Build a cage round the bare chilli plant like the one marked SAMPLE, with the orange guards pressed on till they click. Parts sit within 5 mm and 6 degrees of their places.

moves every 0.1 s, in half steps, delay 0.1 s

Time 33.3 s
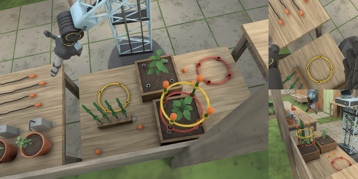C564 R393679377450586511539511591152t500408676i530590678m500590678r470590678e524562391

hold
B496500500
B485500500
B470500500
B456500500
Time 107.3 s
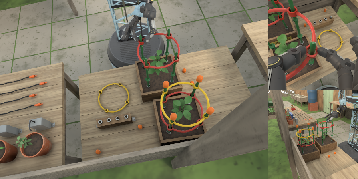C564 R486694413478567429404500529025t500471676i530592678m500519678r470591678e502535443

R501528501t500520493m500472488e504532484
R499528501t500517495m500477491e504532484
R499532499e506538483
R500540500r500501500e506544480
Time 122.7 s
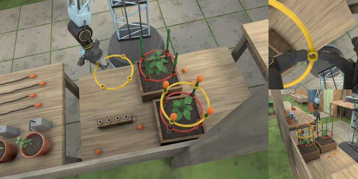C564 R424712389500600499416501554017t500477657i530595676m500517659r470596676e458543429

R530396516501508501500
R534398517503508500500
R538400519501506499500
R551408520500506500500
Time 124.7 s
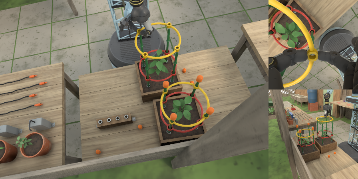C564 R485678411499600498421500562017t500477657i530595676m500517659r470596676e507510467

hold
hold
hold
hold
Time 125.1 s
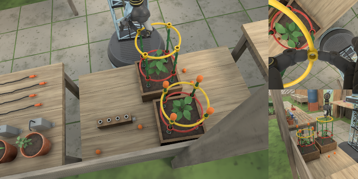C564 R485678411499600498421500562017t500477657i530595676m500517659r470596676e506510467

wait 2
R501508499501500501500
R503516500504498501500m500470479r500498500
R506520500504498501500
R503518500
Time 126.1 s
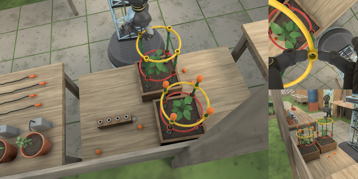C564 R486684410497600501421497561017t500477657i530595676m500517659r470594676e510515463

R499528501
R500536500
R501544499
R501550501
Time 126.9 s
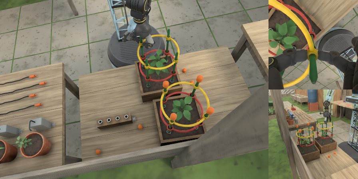C564 R486702411497600501421497561017t500477657i530595676m500517659r470594676e508526452

R500514500
hold
R500500500
hold
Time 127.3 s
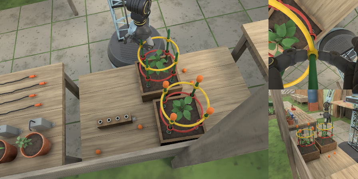C564 R486704411497600501421497561017t500477657i530595676m500517659r470594676e506528449

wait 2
Rt500510496m500483491
R500502500t500501500m500499500
Rt500499500m500500501
Rm500500499
Rt500499500m500500499
Rt500499500i500502499m500501500r500502499
Rt500495500i500504498m500505500r500504498
Rt500491500i500516491m500509500r500516491
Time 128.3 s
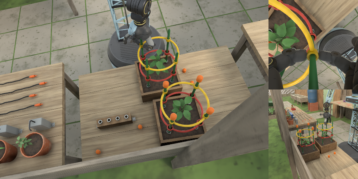C564 R486705411497600501421497561021t500475657i530595676m500520660r470594676e506529449

Rt500493501i500519489r500520489
Rt500497501i500519488m500504500r500516490
Rt500501501i500514490r500514490
Ri500509493r500510493
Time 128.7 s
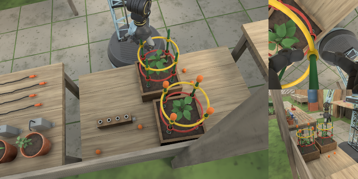C564 R486705411497600501421497561037t500468657i530615665m500528660r470613666e506529449

R500498500i500505495r500507495
R500484500r500503497
R499468501i500503497r500501499
R499454501
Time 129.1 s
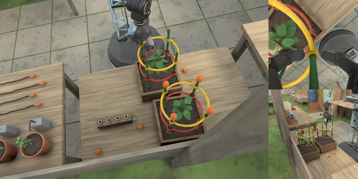C564 R486704411497600501421497561035t500470658i530621661m500528660r470623658e506528450

R500444500i500505496r500501499
R501430499i500505496
R500418500i500503497
R499418501e508450557
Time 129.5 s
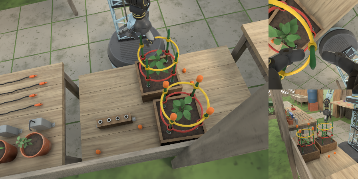C564 R486692411498600501421498561035t500470658i530624658m500528660r470624657e508520457

R500428500e504456550
R500446497i500503497e505470537
R499464499e504482524
R500482500e503492511
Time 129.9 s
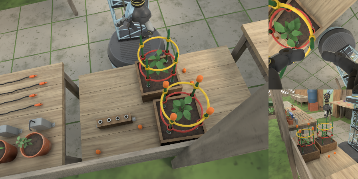C564 R486677411498600500421498561035t500470658i530622659m500528660r470624657e509510468

Re503498503
hold
hold
hold
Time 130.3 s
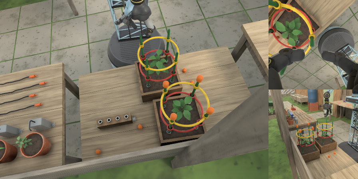C564 R486675411498600501421498561035t500470658i530622659m500528660r470624657e509509469

hold
B503500497
B511500486
B522499471
R496502496 B534499456
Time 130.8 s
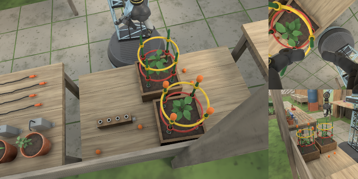C564 R485674409497600501422498562035t500470658i530622659m500528660r470624657e509509467

B543498446
R497502497 B550497437
B554497431
R496500499 B556497431
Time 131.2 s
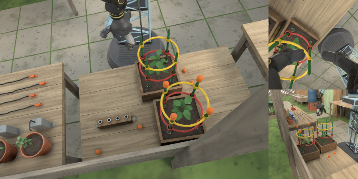C564 R462675390497600501432497573035t500470658i530622659m500528660r470624657e494509444

R499500501500502500500 B554497433
B549497438
R500498503500500500500 B541498448
B531498460
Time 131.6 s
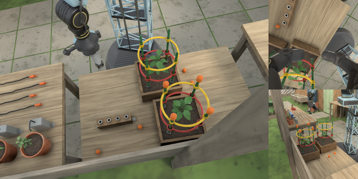C564 R429675370498600502448497585035t500470658i530622659m500528660r470624657e472509416

R503498503 B520499475
B509499490
R506498500
R504498501
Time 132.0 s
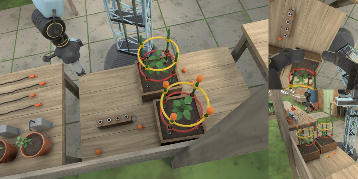C564 R414675363498600502455497589035t500470658i530622659m500528660r470624657e461509406

hold
hold
R500500500
hold
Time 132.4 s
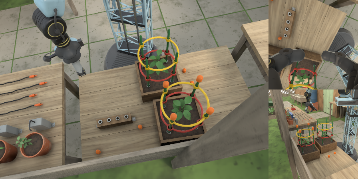C564 R415675363498600502454497589035t500470658i530622659m500528660r470624657e461509406

hold
hold
Rt500500501m500500501
Rt500492509m500508509
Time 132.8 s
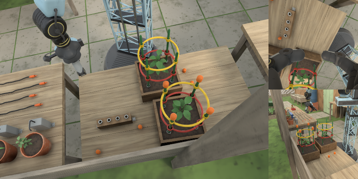C564 R415675363498600502455497589035t500470658i530622659m500528660r470624657e461509406

Rt500473518m500529518
Rt500453519m500543518
Rt500453510m500546509
Rt500464501
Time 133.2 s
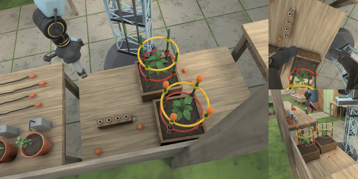C564 R415675363498600502455497589088t500445676i530622659m500556678r470624657e461509406

Rt500480496m500518497
Rm500508498
hold
R500502497t500500499i500503497m500498499
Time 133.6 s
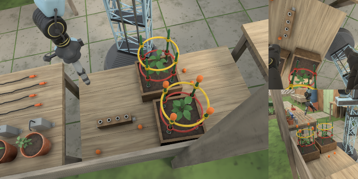C564 R415675363498600502455497589152t500409677i530622659m500589678r470624657e461509406

R500514489499496501500t500504500m500494500
R500528477497492506500t500507500m500491500
R500546460494490508500t500509500i500503497m500491500
R501560449493486510500t500510500m500490500
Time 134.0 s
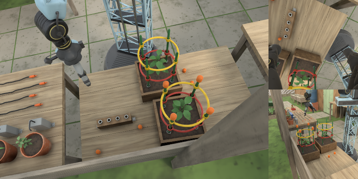C564 R415678361496600501452497588147t500413676i530621660m500583678r470624657e461512404

R501572441493484513500t500509500m500490500
R499578434491482514500t500508500m500490500
R501580432490480513500t500506500m500489500
R501582432487480513500t500506500m500489500
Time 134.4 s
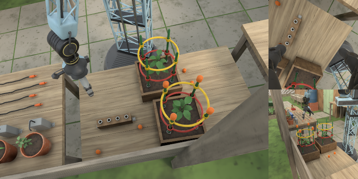C564 R415692349488599496443497582123t500424677i530621660m500570678r470624657e464524394

R498582432487480513500t500507499m500489500
R501582432487480513500t500508499m500489500
R501580432486480511500t500508499m500489500
R499582434486480511500t500509500m500489500
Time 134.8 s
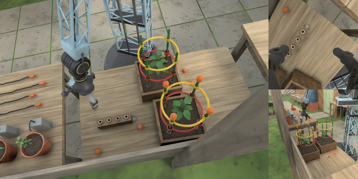C564 R415709334481597486432497573101t500432676i530621661m500557678r470624657e462539384

R498582432484482510500t500509500m500489500
R501582432484482510500t500510500m500488500
R499580431484480510500t500510500m500488500
R498580432484480510500t500509500m500488500
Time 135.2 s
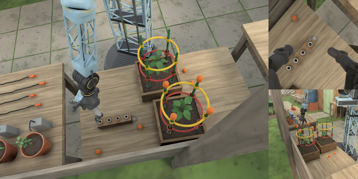C564 R415726320476594475423498564078t500442676i530621661m500543678r470624657e457555376

R498582432484480510500t500509500m500495500
R499582434484480507500t500510500m500495500
R499582434484480507500t500511500e437594481
R495582432482480507500t500512500e439596487
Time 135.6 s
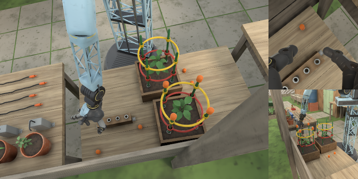C564 R415743306475589463415498552057t500453676i530621661m500533678r470624657e450574371

R497582433482480507500t500508500e441604491
R501580435483482505500t500508498i500502498m500486496r500497503
R499570442484484504500t500501500i500504496m500499500r500501500
R498558452487486504500t500503500
